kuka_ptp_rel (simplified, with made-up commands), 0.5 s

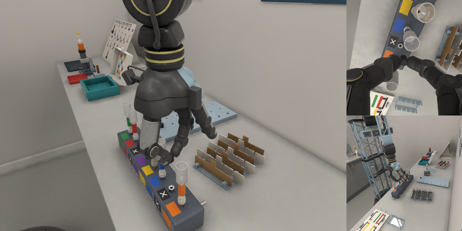R joints 32 62 1 112 8 5 -63, 542 -279 160, 3 2 -100, 92 39 4, 8, tips 0 -17 175, 30 99 175, 0 14 177, -30 103 173. Torso joints 858. Base. Camera 405 -584 434, 37 78 -50, 90 -44 -2

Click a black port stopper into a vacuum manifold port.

PTP_REL {A1 1.05, A2 4.68, A3 0.48, A4 -2.69, A5 -1.29, A6 -2.25, A7 -0.53}
GRIP(0.0)
